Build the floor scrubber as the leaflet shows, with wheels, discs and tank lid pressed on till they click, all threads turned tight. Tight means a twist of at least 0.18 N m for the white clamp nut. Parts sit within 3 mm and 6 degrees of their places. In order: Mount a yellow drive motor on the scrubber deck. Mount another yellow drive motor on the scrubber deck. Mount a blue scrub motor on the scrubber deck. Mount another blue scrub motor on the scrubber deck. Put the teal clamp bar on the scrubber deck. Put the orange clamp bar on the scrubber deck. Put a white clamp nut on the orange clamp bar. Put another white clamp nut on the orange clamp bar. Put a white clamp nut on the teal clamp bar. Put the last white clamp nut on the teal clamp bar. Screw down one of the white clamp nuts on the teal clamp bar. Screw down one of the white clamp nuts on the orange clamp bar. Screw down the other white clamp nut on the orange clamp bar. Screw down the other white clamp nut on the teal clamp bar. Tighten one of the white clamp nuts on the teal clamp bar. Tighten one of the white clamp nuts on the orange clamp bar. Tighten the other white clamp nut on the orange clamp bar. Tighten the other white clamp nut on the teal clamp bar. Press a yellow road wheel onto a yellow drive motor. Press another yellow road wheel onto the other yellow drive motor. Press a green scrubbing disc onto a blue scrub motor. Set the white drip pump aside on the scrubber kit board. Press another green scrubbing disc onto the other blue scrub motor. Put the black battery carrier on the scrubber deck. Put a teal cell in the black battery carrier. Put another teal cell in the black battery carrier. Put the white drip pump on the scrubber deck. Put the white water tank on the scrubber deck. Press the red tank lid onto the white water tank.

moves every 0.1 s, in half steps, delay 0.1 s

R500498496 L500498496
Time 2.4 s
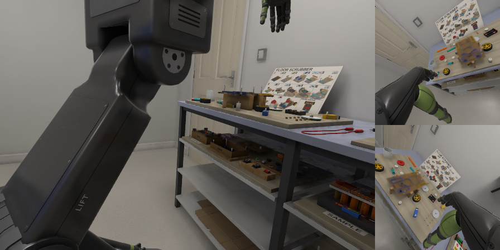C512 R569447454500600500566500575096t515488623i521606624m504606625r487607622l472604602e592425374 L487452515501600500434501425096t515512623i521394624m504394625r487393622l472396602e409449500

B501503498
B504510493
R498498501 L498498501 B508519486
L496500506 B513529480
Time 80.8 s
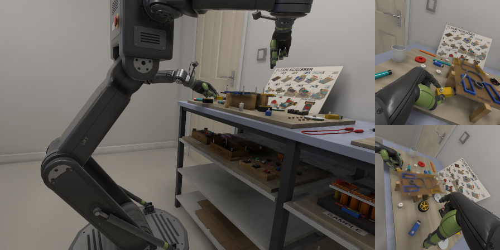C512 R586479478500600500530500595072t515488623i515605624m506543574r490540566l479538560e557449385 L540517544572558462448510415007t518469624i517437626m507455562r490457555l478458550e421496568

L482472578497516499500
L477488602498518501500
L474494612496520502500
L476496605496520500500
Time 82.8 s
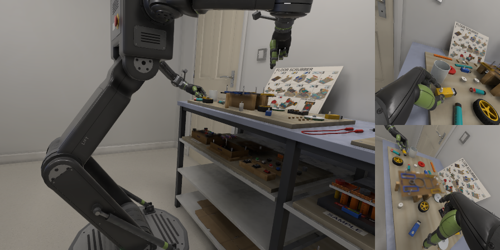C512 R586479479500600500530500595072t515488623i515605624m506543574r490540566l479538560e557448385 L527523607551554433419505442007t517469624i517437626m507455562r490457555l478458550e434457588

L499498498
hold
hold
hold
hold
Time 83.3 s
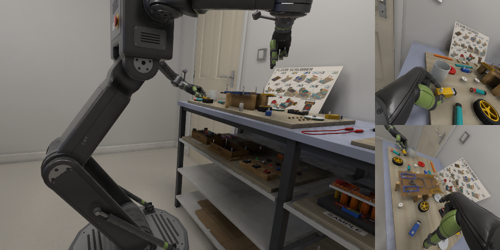C512 R586479479500600500530500595072t515488623i515605624m506543574r490540566l479538560e557448385 L527523607551555433419505442007t517469624i517437626m507455562r490457555l478458550e434457588

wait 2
L499500498
L499504498
L499506498
L499508498
L498508496
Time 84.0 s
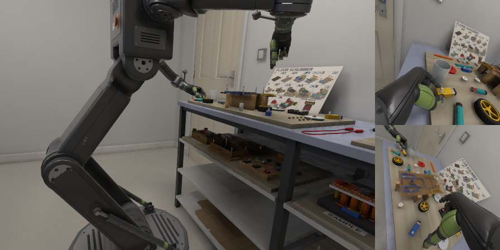C512 R586479479500600500530500595072t515488623i515605624m506543574r490540566l479538560e557448385 L527524607551555433419505442007t517469624i517437626m507455562r490457555l478458550e435458588

L499496498
hold
hold
hold
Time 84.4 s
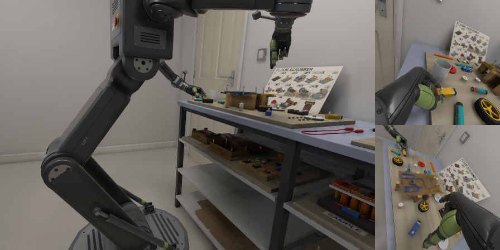C512 R586479479500600500530500595072t515488623i515605624m506543574r490540566l479538560e557448385 L527525607551555434419505442007t517469624i517437626m507455562r490457555l478458550e435458588

hold
hold
hold
hold
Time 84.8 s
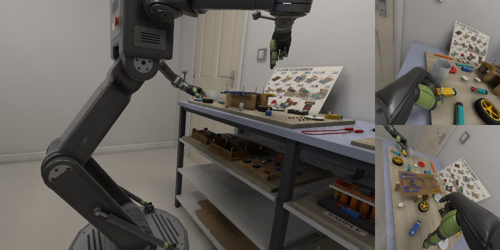C512 R586479479500600500530500595072t515488623i515605624m506543574r490540566l479538560e557448385 L527525607551555434419505442007t517469624i517437626m507455562r490457555l478458550e435458588

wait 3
Lt501489497i500510497
L498496496t501500500i500501500
Lt500502500i500498500
L496494500t500504500i501496500
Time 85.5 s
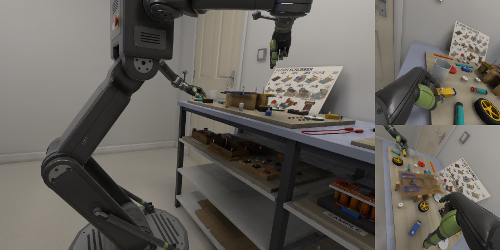C512 R586479479500600500530500595072t515488623i515605624m506543574r490540566l479538560e557448385 L527524607551555434419505442009t517469624i516436626m507455562r490457555l478458550e435458588

L490488508t499505500i500495500m500501503r500501502l500501501
L483480518i499496500m500502507r500504504l501502505
L480478521t499503500m500502507r500501505l500501504
L483480518t499501500m500500506r500501503l501502504
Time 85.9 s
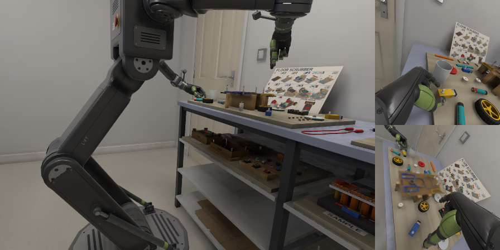C512 R586479479500600500530500595072t515488623i515605624m506543574r490540566l479538560e557448385 L525523609551555434419505442016t516475624i516431626m507457566r490458558l478460552e434457588

L491486510i499500500m500499505r500499504l501501504
L496494502r500500504l501501504
hold
Lm500500501r500500502
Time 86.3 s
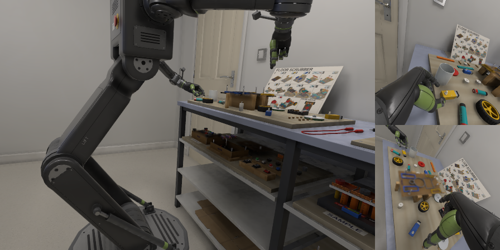C512 R586479479500600500530500595072t515488623i515605624m506543574r490540566l479538560e557448385 L523520612551555434419505442017t516476624i515430626m507457573r490459563l479461558e433456588

Ll500500501
Lr500501501
Lr500501501
L500496496
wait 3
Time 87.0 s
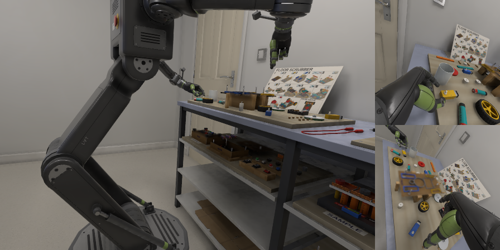C512 R586479479500600500530500595072t515488623i515605624m506543574r490540566l479538560e557448385 L523520612551555434419505442017t515476624i515430626m507457574r490460566l479461560e433456588

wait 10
L501496497
L508494499502498499500
L517492500501494497500
L530490499502492495500
L540488497502488495500
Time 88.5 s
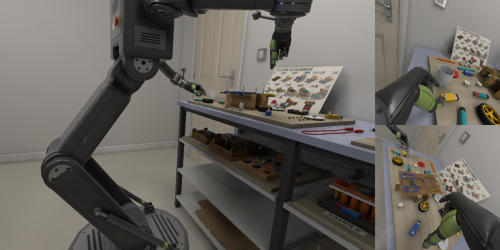C512 R586479479500600500530500595072t515488623i515605624m506543574r490540566l479538560e557448385 L526519612554554435421507440017t515476624i515430626m507457574r490460566l479461560e433456588

L549482498502484495500
L557478496502480495500
L562474494502478495500
L566472493501476497500
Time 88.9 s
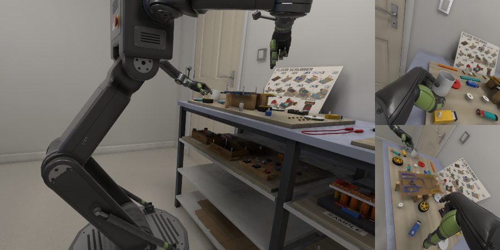C512 R586479479500600500530500595072t515488623i515605624m506543574r490540566l479538560e557448385 L538516612563553443429510430017t515476624i515430626m507457574r490460566l479461560e435457588

L567470490500476500500
L564470487498474501500
L556470484495472504500
L544472486495472509500
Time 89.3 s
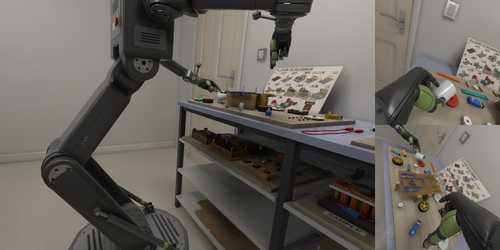C512 R587479479500600500530500595072t515488623i515605624m506543574r490540566l479538560e557448385 L552510611573552455443509418017t515476624i515430626m507457574r490460566l479461560e439457587

L534472493497472514500
L517474500499472518500e513502499
L499474509498472522500e502500499
L482480514498474527500e503498501
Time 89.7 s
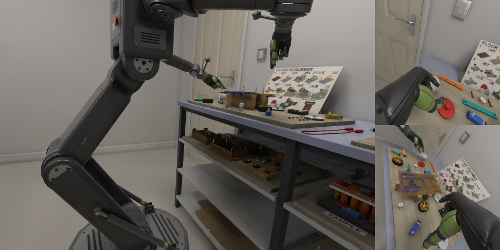C512 R587479478500600500530500595072t515488623i515605624m506543574r490540566l479538560e557448385 L559505610574559469461502408017t515476624i515430626m507457574r490460566l479461560e441458587

L473476513501476528500e498498501
L466478507499478530500e498496501
L459480499496480532500e498496501
L457478494496484532500e498494501
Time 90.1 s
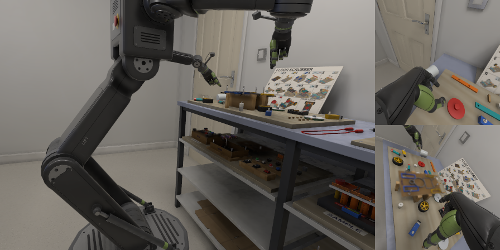C512 R586479479500600500530500595072t515488623i515605624m506543574r490540566l479538560e557449385 L552501613564574481478494403017t515476624i515430626m507457574r490460566l479461560e440457587

L452478489496488532500e498496501
L451478485493492531500e498496501
L452480483492494529500e498494501
L454478482493494526500e500496500
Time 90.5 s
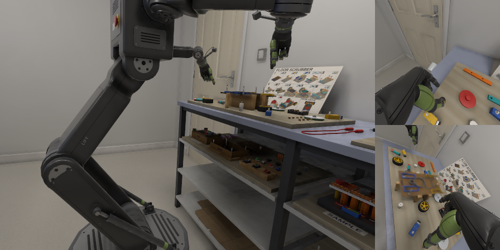C512 R586479478500600500530500595072t515488623i515605624m506543574r490540566l479538560e557449385 L542497611547586482489486402017t515476624i515430626m507457574r490460566l479461560e439456588

L456478481495496524500
L460482482496498521500e500500500
L465484484497500519500e500502500
L472488485495500515500e502504499
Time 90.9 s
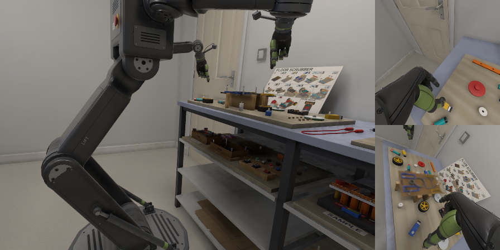C512 R586479479500600500530500595072t515488623i515605624m506543574r490540566l479538560e557448385 L532494607533592480494481402017t515476624i515430626m507457574r490460566l479461560e438455588

L478486489497500510500
L486492493499500507500
hold
hold
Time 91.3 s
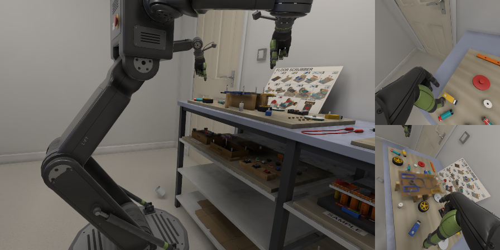C512 R586479479500600500530500595072t515488623i515605624m506543574r490540566l479538560e557448385 L528492606526594479495479402017t515476624i515430626m507457574r490460566l479461560e438455588

hold
hold
hold
hold
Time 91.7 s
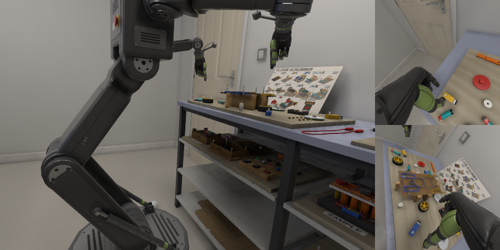C512 R586479479500600500530500595072t515488623i515605624m506543574r490540566l479538560e557448385 L528492606526594479495479402017t515476624i515430626m507457574r490460566l479461560e438455588

hold
hold
hold
hold
